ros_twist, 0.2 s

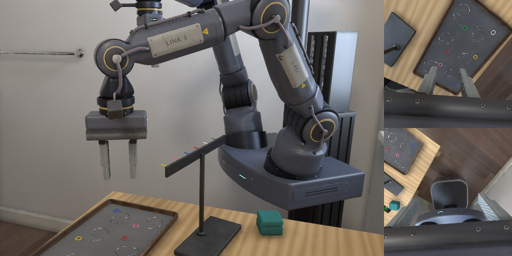R 441 -14 1136, 0 0 -100, 0 -100 0, 110. L 573 274 937, -1 0 -100, 97 -24 -1, 40. Camera 653 913 1191, -33 -91 -25, -94 34 1

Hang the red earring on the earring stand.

right_twist: {linear: {x: -0.003, y: -0.040, z: 0.004}, angular: {x: 0.00, y: 0.00, z: 0.00}}
right_gripper: {position: 0.110}
left_twist: {linear: {x: 0.001, y: 0.000, z: -0.210}, angular: {x: -0.02, y: -0.02, z: 0.68}}
left_gripper: {position: 0.034}
